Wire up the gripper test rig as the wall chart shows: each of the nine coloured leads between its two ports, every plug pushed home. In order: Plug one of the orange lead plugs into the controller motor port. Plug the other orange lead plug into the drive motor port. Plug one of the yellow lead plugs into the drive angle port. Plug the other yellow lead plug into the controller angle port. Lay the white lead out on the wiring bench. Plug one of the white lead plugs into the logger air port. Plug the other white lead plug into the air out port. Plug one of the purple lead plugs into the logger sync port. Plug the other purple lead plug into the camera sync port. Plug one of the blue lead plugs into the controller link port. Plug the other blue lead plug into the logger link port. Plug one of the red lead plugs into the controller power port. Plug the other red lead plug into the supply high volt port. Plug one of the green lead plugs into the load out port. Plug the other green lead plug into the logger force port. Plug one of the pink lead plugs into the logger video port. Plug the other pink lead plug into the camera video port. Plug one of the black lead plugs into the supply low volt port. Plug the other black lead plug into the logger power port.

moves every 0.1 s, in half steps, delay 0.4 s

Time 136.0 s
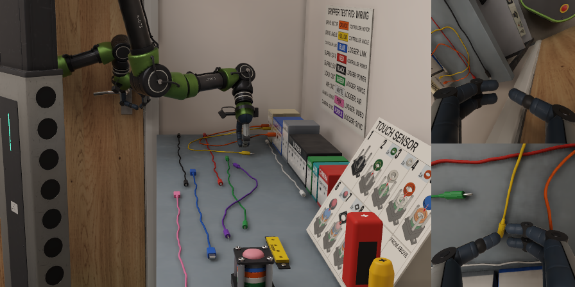C514 R524626754504600503491498600009t500487627i512513632m488513631e449568721 L432606811550586507423541548015t500517629i512485631m488485631e334567788

hold
hold
hold
R499508499501506501500t500495500i500504499m500504499 Lt500499499
R499520499503514500500t500493500i500506499m500506499
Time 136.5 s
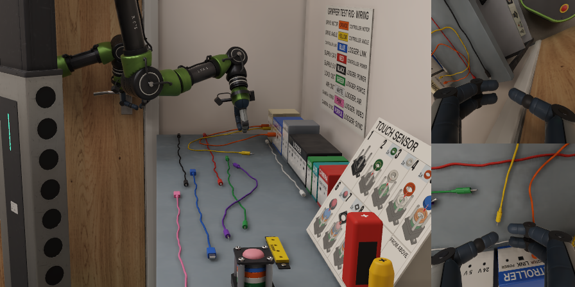C514 R524614754514599510490491599014t500485629i512515631m488515631e444569718 L432606811550586507423541548015t500517630i512485631m488485631e334567788

R500542497504526501500i500506500m500506500
R500560497506536503500
R500570497503540506500
R500570497499536510500
R501560499492526517500
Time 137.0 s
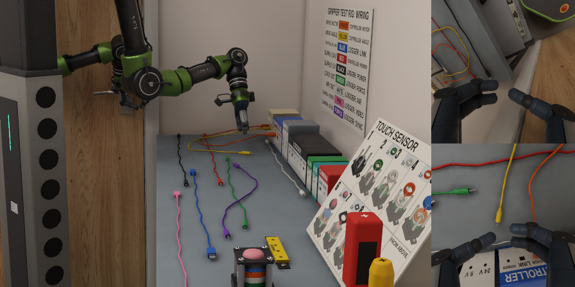C514 R524617754515598510496490599024t500479629i512520630m488520630e445569718 L432606811550586507423541548014t500516629i512485631m488485631e334567788

R501548499487516523500 Lt500501501
R503530500487508520500
R501518499491502516500
R500508500
R499504499
